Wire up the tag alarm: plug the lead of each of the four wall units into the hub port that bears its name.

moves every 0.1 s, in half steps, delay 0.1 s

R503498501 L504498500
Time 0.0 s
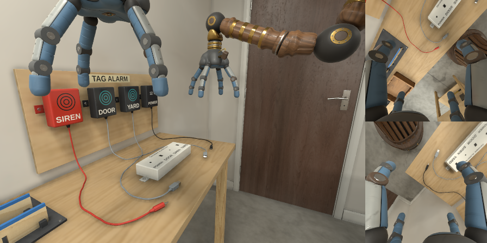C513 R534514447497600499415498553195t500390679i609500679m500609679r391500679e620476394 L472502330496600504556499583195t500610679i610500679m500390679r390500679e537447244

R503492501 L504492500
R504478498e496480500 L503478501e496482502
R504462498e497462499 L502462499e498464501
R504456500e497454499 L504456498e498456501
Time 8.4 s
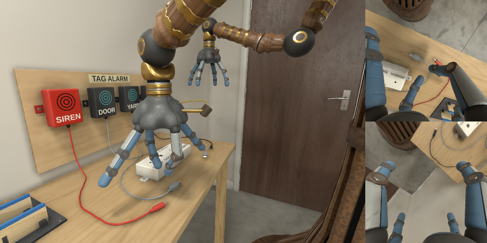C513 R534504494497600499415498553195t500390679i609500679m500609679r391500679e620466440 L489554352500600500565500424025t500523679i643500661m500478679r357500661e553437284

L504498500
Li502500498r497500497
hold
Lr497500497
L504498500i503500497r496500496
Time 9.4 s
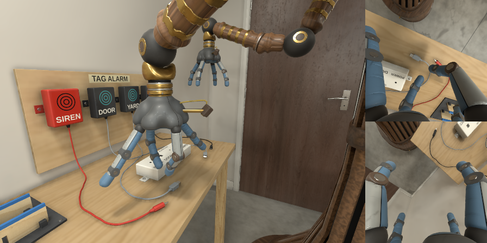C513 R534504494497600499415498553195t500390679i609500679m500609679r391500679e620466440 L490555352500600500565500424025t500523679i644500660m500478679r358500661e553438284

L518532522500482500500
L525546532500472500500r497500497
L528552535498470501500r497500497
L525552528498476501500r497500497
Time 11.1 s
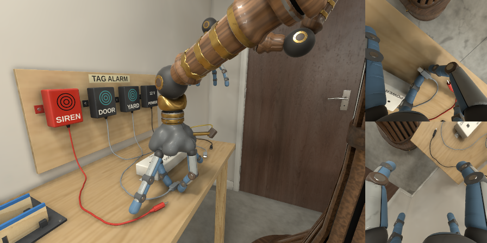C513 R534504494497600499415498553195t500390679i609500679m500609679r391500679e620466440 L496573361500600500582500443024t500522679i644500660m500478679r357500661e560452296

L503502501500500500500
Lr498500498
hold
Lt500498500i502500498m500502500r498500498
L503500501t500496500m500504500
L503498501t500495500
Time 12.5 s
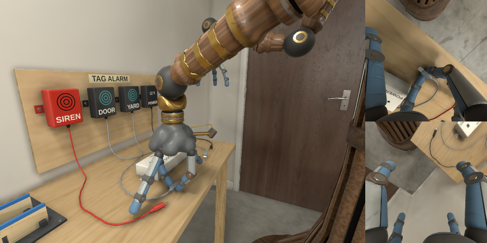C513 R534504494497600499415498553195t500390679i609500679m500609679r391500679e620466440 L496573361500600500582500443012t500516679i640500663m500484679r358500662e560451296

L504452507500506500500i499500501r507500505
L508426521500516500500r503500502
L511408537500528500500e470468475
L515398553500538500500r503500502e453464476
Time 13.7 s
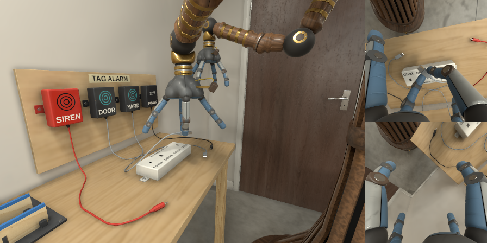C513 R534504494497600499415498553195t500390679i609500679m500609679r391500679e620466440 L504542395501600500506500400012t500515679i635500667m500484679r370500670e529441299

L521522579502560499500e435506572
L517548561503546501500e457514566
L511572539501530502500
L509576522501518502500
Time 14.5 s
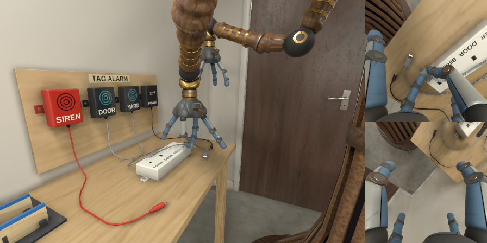C513 R534504494497600499415498553195t500390679i609500679m500609679r391500679e620466440 L508563416501600500455500411012t500515679i635500667m500484679r374500671e516448322

L502518499
L501514502
L497512504
L498506501
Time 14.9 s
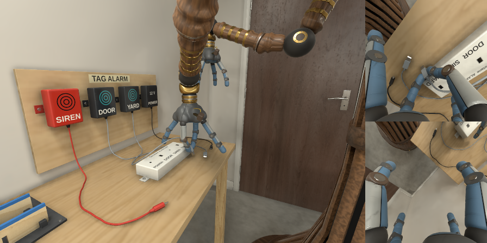C513 R534504494497600499415498553195t500390679i609500679m500609679r391500679e620466440 L508567416501600500455500411012t500515679i635500667m501484679r374500671e517449324

hold
Lm498506497
hold
Lt500494497i501500499m498509496r499500500
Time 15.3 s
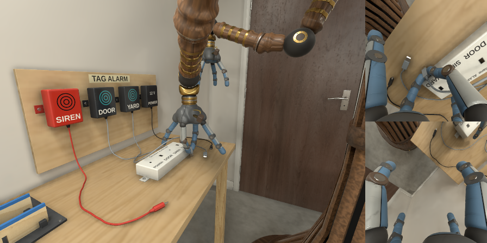C513 R534504494497600499415498553195t500390679i609500679m500609679r391500679e620466440 L508568416501600500455500411012t500515679i635500667m501484679r374500671e517449324

Lt500488493m498517490
L500496500t500482489i499500501m498525484r502500501
L505478497i498500501m498526483r506500503e490488494
L509456496t500482489i498500501r507500504e488482484
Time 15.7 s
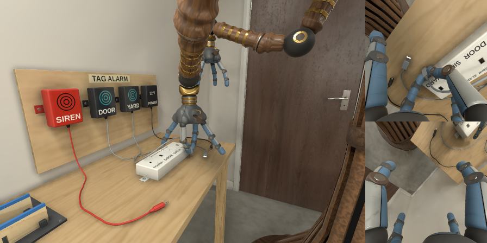C513 R534504494497600499415498553195t500390679i609500679m500609679r391500679e620466440 L508568416501600500455500411010t500515679i633500669m501485679r373500671e517449324

L507438496499494503500i498500502r507500504e491484482
L501432502495482503500i494500503r506500503
L487454511490464507500
L477484520486448512500i498500501r503500501
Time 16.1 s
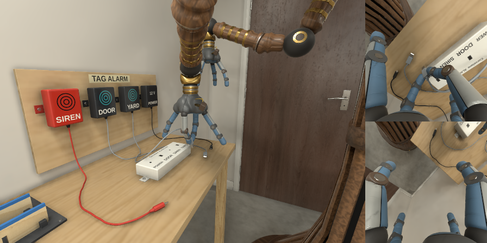C513 R534504494497600499415498553195t500390679i609500679m500609679r391500679e620466440 L508556416499600498460498408010t500514678i631500670m500485678r381500676e516446321

L471500523483440515500e530550561
L471502523484440517500
L470500521485440519500
L474500520486440522500
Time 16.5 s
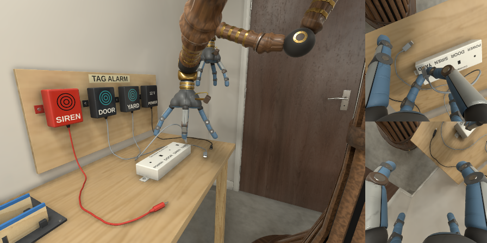C513 R534504494497600499415498553195t500390679i609500679m500609679r391500679e620466440 L502554420493599486502486401010t500514678i623500675m500485678r384500677e522456331

L482502513491440522500e539538557
L491502509495440522500e540532545
L494502505498438523500e545530538
L496502504499440525500
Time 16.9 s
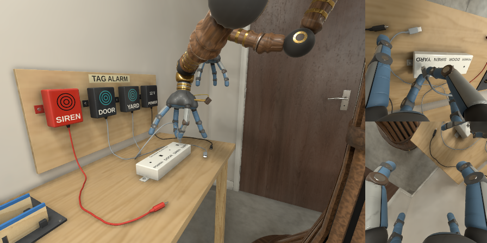C513 R534504494497600499415498553195t500390679i609500679m500609679r391500679e620466440 L497555423488596475547483414010t500514678i624500674m500485678r384500677e531464342

L497502504501442524500
L500500504501446524500
L500500504501458520500
L501500502500470513500e520510522
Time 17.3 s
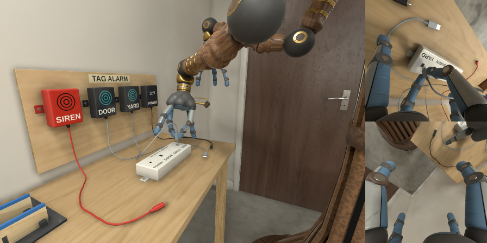C513 R534504494497600499415498553195t500390679i609500679m500609679r391500679e620466440 L495555423485594469582494443010t500514678i624500674m500485678r384500677e542470349

hold
L504498500499496503500
L502498499501500502500
hold
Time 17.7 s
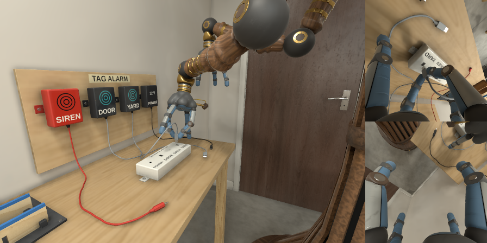C513 R534504494497600499415498553195t500390679i609500679m500609679r391500679e620466440 L495555424484593467589499455010t500514678i624500674m500485678r384500677e545471352

hold
L504498500
hold
hold
L505502497504502496500
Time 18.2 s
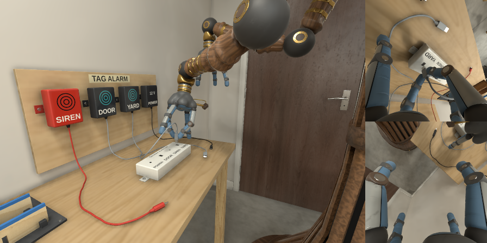C513 R534504494497600499415498553195t500390679i609500679m500609679r391500679e620466440 L495555424483593467589500455010t500514678i624500674m500485678r384500677e545471351

L506508495507502492500
L506508495506502495500
L504506498
L504506500
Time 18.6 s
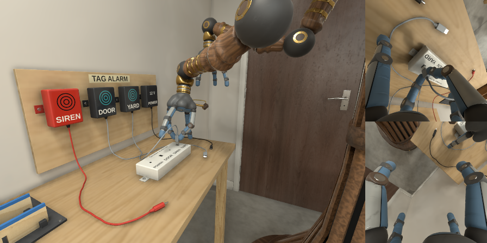C513 R534504494497600499415498553195t500390679i609500679m500609679r391500679e620466440 L496557423486595471588499453010t500514678i624500674m500485678r384500677e545471349

L504506500
hold
L503500501
Lm501526483
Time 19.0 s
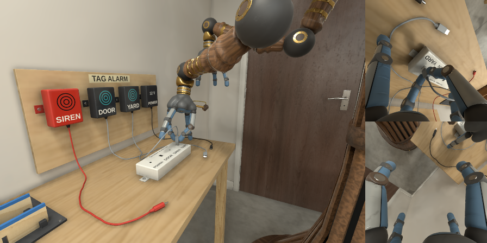C513 R534504494497600499415498553195t500390679i609500679m500609679r391500679e620466440 L496558423486595471588499453010t500514678i624500674m500485679r384500677e545471349

hold
Lt500479486i506500496m501531478r499500499
Lt500468476i507500496m500545462r498500499
Lt500465472i506500496m500549455
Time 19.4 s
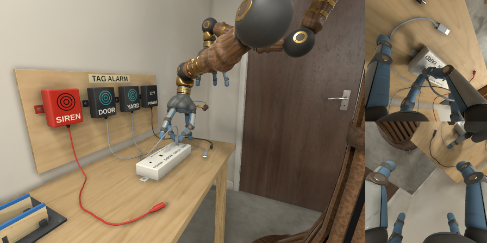C513 R534504494497600499415498553195t500390679i609500679m500609679r391500679e620466440 L496559423486595471588499453009t500514678i624500674m500485678r384500677e545471349

L504504500r500500501
L504508500i501500499r501500501
L504512498i497500501
L504514498i496500502
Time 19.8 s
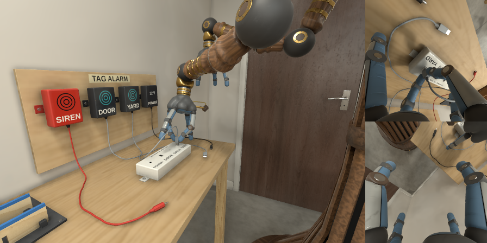C513 R534504494497600499415498553195t500390679i609500679m500609679r391500679e620466440 L496559424486595471588499453008t500513677i629500671m500485678r383500677e546471350

L504516498i495500503r501500500
L504518498i493500503
L504522498
L504524498
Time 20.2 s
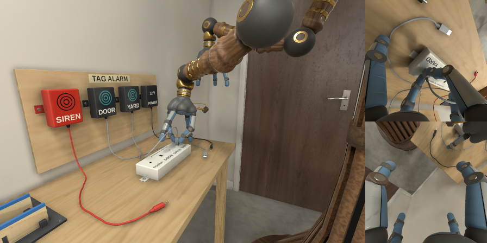C513 R534504494497600499415498553195t500390679i609500679m500609679r391500679e620465440 L496561423486595471588499453008t500512677i622500675m499485678r385500677e546471350

Li495500502
hold
hold
L504510500
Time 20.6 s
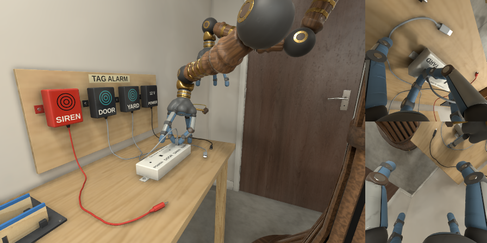C513 R534504494497600499415498553195t500390679i609500679m500609679r391500679e619465440 L496562423486595471588499453008t500513677i616500677m499485678r384500677e546472351

L504506500
L504500500
L504496500
L504496500
hold
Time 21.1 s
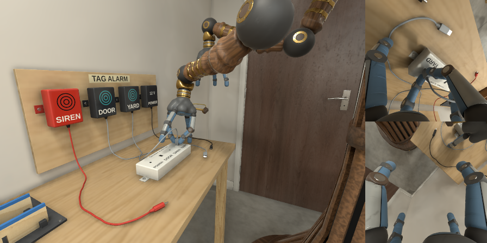C513 R534505494497600499415498553195t500390679i609500679m500609679r391500679e620466440 L496562423486595471588499453008t500513677i616500677m500485678r384500677e546472350

hold
Lt500481488m500528481
Lt500501500m500501500
Lm500499500
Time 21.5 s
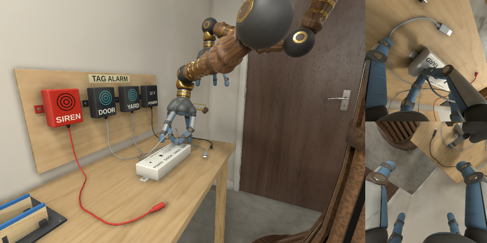C513 R534504494497600499415498553195t500390679i609500679m500609679r391500679e620466440 L496561423486595471588499453009t500513678i616500677m500485678r384500677e546472350

Lt500501500m500499500
Lt500501499m500499499
hold
hold
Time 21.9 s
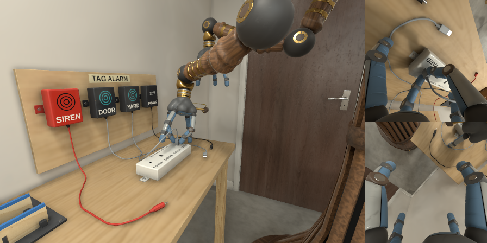C513 R534504494497600499415498553195t500390679i609500679m500609679r391500679e620466440 L496561423486595471588499453015t500516678i616500677m499482679r384500677e546472350

Lm501501499
L503486501502500499500t500504500i509500496m501498499r491500496
L504462504505500497500t500505501i519500490m501496500r481500490e492496488
L511436513513504496500i520500488r477500486e490492471
L520418522525510492500t500503501i517500488r481500487e493488454
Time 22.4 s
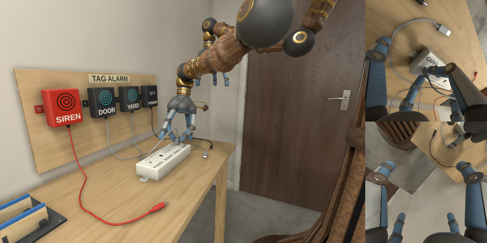C513 R534504494497600499415498553195t500390679i609500679m500609679r391500679e620466440 L496558424487595473588499453019t500519677i624500673m500480678r376500674e546471349

L523426520529524495500i513500490r488500491e486480436
L524454508526542503500i510500493r492500494e471468418
L525480497521554510500r496500496e459456409
L523494493517560516500i503500498r498500498e455448413
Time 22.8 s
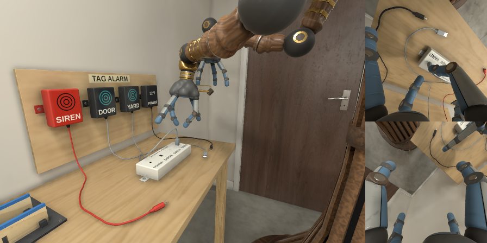C513 R534504494497600499415498553195t500390679i609500679m500609679r391500679e620466440 L500544429486599493578507438025t500522678i643500660m500478678r356500660e542466334

L524498495515560522500i501500499r497500497e456446419
L525496492514558524500e457444427
L525496492512558525500e458444438
L525496492509558527500i503500497r495500496e458446451
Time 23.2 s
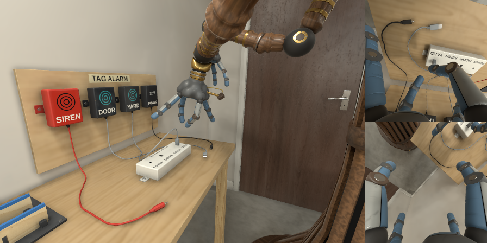C513 R534504494497600499415498553195t500390679i609500679m500609679r391500679e620466440 L504543428472595514542525413025t500522678i644500659m500477678r357500661e533455316

L526498494503558530500e455452467
L523500493497558530500r497500497e451456482
L523500493491558527500e445458498
L522500496486558525500e444462508
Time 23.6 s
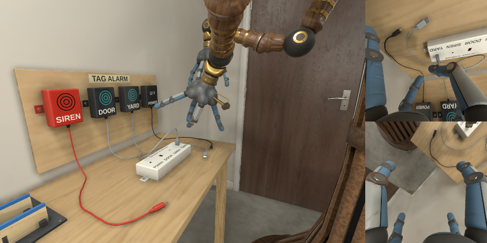C513 R534504494497600499415498553195t500390679i609500679m500609679r391500679e620466440 L509542427462587531494531405025t500522678i643500660m500477678r354500657e523445309

L522502496481556520500e468478507
L522502496475556517500e492494502
L522502496470556512500e499502503
L522504496468556507500e494504510
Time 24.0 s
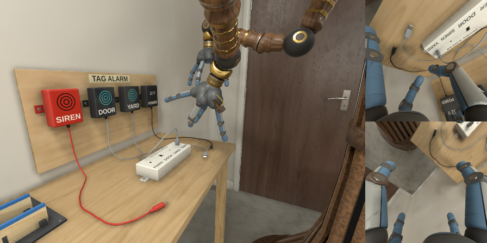C513 R534504494497600499415498553195t500390679i609500679m500609679r391500679e620465440 L513543426462586535450513414025t500522678i643500660m500477678r354500657e516440310

L521506498465556502500e489504519
L521506498463554498500e486506527
L520506499463554494500e487510529
L517506498466556490500e492514529
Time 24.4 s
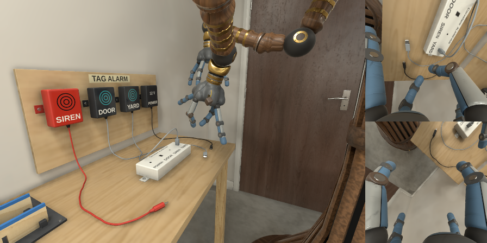C513 R534504494497600499415498553195t500390679i609500679m500609679r391500679e620465440 L518544425473593526419493442025t500522678i643500660m500477678r354500657e514440313

L519510497468558489500e499518530
L519516497471558487500e507526532
L520532499475556486500e515532535
L519556497480552486500e523538538
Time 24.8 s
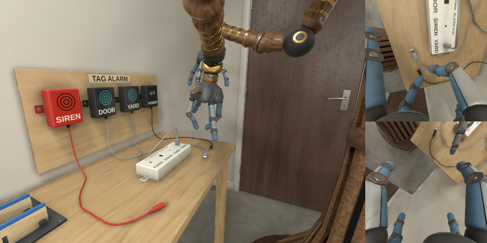C513 R534504494497600499415498553195t500390679i609500679m500609679r391500679e620466440 L521547424489599510402491484025t500522678i643500660m500477678r354500657e514444319

L514562497486542489500e529538532
L511552499492528493500e533534522
L508532498496516497500e527524514
hold
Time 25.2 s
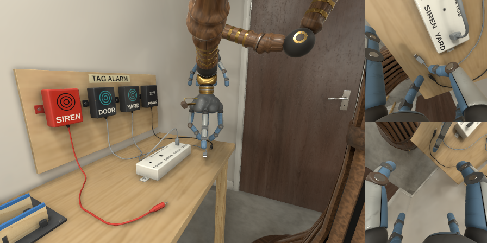C513 R534504494497600499415498553195t500390679i609500679m500609679r391500679e620466440 L525560423500600500401500517025t500522678i643500660m500477678r354500657e520452326

hold
hold
hold
hold
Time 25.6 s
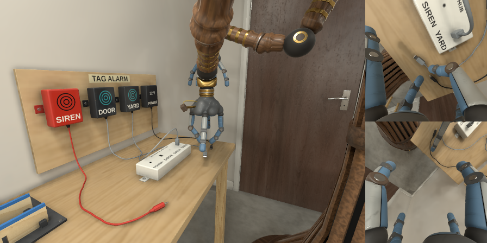C513 R534504494497600499415498553195t500390679i609500679m500609679r391500679e620466440 L525561423500600500402500519025t500522678i643500660m500477678r354500657e521453326

L500514487500496500500
L499532471500494500500
L499542467500494500500
L497542472500494500500
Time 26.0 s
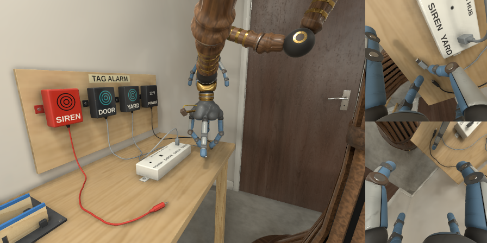C513 R534504494497600499415498553195t500390679i609500679m500609679r391500679e620466440 L525566419500600500401500516025t500522678i643500660m500477678r354500657e522453325

L501534484
L503522496
L503510501
hold
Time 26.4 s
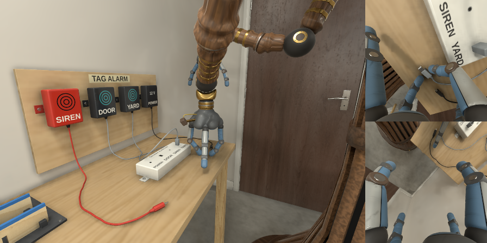C513 R534504494497600499415498553195t500390679i609500679m500609679r391500679e620466440 L524573417501600500401501514025t500522678i643500660m500477678r354500657e525454324

hold
Lt500499500i502500498m500503499r502500501
Lt500496498i498500501m500506497r507500506
Li495500504r508500506
Li495500504m500504498r508500506
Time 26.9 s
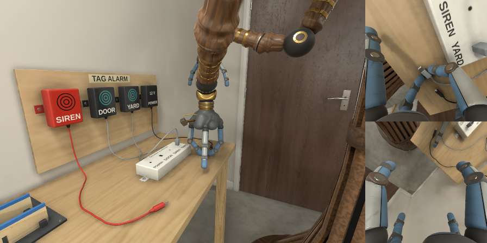C513 R534504494497600499415498553195t500390679i609500679m500609679r391500679e620466440 L524573417500600500401500514019t500520677i640500663m500481677r357500660e525455324

Lt500499500i497500502r508500506
Lt500500502i510500491m500499503r493500494
hold
Lt500498502m500500503
